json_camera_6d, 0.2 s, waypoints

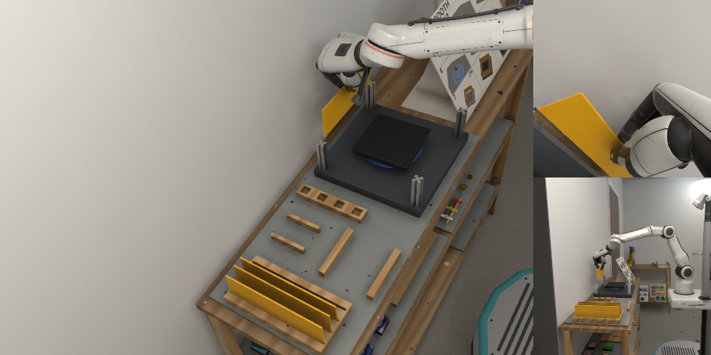R 202 -232 1441, 30 29 91, -81 -42 41, 0, tips 21 58 176, 24 77 178, 9 64 89, -14 60 80, -31 59 73. Base. Camera 1159, -15 -66 -74
{"arm": {"position": [0.202, -0.232, 1.441], "rotation": [-0.503, 0.858, -0.105, -0.809, -0.425, 0.406], "gripper": 0.000, "thumb": [0.021, 0.058, 0.176], "index": [0.024, 0.077, 0.178], "middle": [0.009, 0.064, 0.089], "ring": [-0.014, 0.060, 0.080], "little": [-0.031, 0.059, 0.073]}, "base": [0.000, 0.000, 0.000]}

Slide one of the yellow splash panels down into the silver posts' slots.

{"arm": {"position": [0.203, -0.229, 1.445], "rotation": [-0.503, 0.858, -0.105, -0.810, -0.424, 0.405], "gripper": 0.000, "thumb": [0.024, 0.074, 0.170], "index": [0.026, 0.061, 0.171], "middle": [0.009, 0.064, 0.089], "ring": [-0.015, 0.061, 0.079], "little": [-0.030, 0.059, 0.073]}, "base": [0.000, -0.001, 0.000]}
